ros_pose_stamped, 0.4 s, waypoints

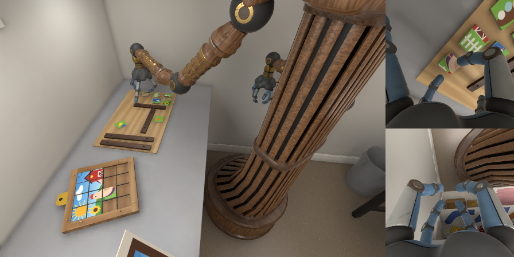R 266 -242 23, 0 0 -100, 1 100 0, 50, tips 0 -35 178, 35 0 179, 0 35 179, -35 0 179. L 754 391 39, 0 0 -100, -70 -72 0, 53, tips 0 36 166, 145 0 158, 0 -36 166, -146 0 158. Base. Camera -362 755 785, 59 -41 -70, -56 -83 2
right_pose: {position: {x: 0.2655, y: -0.2418, z: 0.0229}, orientation: {x: -0.004, y: -1.000, z: -0.001, w: 0.002}}
right_gripper: {position: 0.0497}
right_thumb: {thumb_x: 0.0000, thumb_y: -0.0346, thumb_z: 0.1785}
right_index: {index_x: 0.0346, index_y: 0.0000, index_z: 0.1788}
right_middle: {middle_x: 0.0000, middle_y: 0.0346, middle_z: 0.1788}
right_ring: {ring_x: -0.0346, ring_y: 0.0000, ring_z: 0.1788}
left_pose: {position: {x: 0.7536, y: 0.3911, z: 0.0390}, orientation: {x: 0.927, y: -0.376, z: 0.000, w: 0.001}}
left_gripper: {position: 0.0527}
left_thumb: {thumb_x: 0.0000, thumb_y: 0.0362, thumb_z: 0.1661}
left_index: {index_x: 0.1454, index_y: -0.0001, index_z: 0.1576}
left_middle: {middle_x: -0.0002, middle_y: -0.0361, middle_z: 0.1662}
left_ring: {ring_x: -0.1455, ring_y: -0.0003, ring_z: 0.1577}
base: {forward: 0.0000, left: 0.0000, turn_left: 0.000}

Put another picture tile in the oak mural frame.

right_pose: {position: {x: 0.2654, y: -0.2417, z: 0.0229}, orientation: {x: -0.004, y: -1.000, z: -0.001, w: 0.002}}
right_gripper: {position: 0.0493}
right_thumb: {thumb_x: 0.0000, thumb_y: -0.0347, thumb_z: 0.1782}
right_index: {index_x: 0.0343, index_y: 0.0000, index_z: 0.1789}
right_middle: {middle_x: 0.0000, middle_y: 0.0343, middle_z: 0.1789}
right_ring: {ring_x: -0.0343, ring_y: 0.0000, ring_z: 0.1789}
left_pose: {position: {x: 0.7531, y: 0.3904, z: 0.0206}, orientation: {x: 0.926, y: -0.377, z: 0.000, w: 0.001}}
left_gripper: {position: 0.0516}
left_thumb: {thumb_x: 0.0000, thumb_y: 0.0352, thumb_z: 0.1651}
left_index: {index_x: 0.1450, index_y: -0.0001, index_z: 0.1582}
left_middle: {middle_x: -0.0002, middle_y: -0.0347, middle_z: 0.1647}
left_ring: {ring_x: -0.1456, ring_y: -0.0003, ring_z: 0.1577}
base: {forward: 0.0001, left: 0.0000, turn_left: 0.000}
